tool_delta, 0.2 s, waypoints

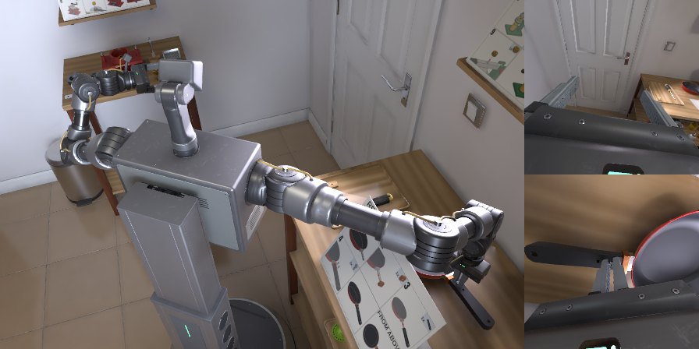R 497 1238 727, 0 100 0, -67 0 75, 8. L -410 921 1427, 92 15 35, 34 12 -93, 110. Base. Camera 2162, -5 71 70, 100 7 0

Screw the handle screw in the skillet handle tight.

R501499500500500559493 L500500500
